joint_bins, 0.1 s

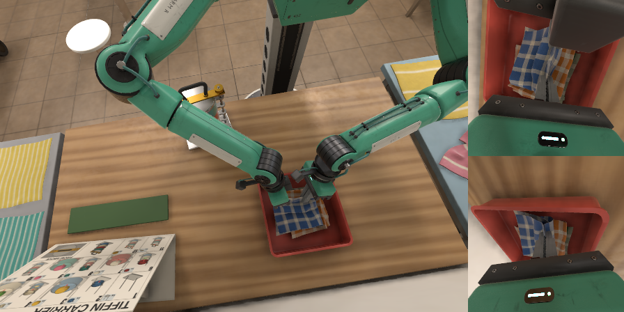R joints 82 45 -112 99 -113 42 150, 625 -205 59, 32 24 -92, -94 -5 -34, 3. L joints 65 6 -90 79 49 -64 -10, 626 -126 56, 34 -24 -91, -94 -5 -34, 2. Torso joints 710. Base. Camera 717 -327 763, -36 -1 -93, 15 99 -6

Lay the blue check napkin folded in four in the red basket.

128 128 128 128 127 128 128 10 128 128 128 128 127 128 129 0 128 128 128 128
